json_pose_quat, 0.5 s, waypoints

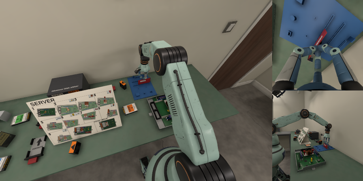R 618 -42 71, -10 0 -99, 99 0 -10, 0, tips 0 -4 143, 5 4 146, -5 4 146. Base. Camera 42 190 695, 59 -17 -79, -27 -96 0
{"arm": {"position": [0.618, -0.042, 0.071], "rotation": [0.036, -0.708, -0.705, 0.036], "gripper": 0.000, "thumb": [0.000, -0.004, 0.143], "index": [0.005, 0.004, 0.146], "middle": [-0.005, 0.004, 0.146]}, "base": [0.000, 0.000, 0.000]}

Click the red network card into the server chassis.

{"arm": {"position": [0.619, -0.042, 0.073], "gripper": 0.035, "thumb": [0.000, -0.025, 0.146], "index": [0.021, 0.013, 0.146], "middle": [-0.023, 0.013, 0.147]}}
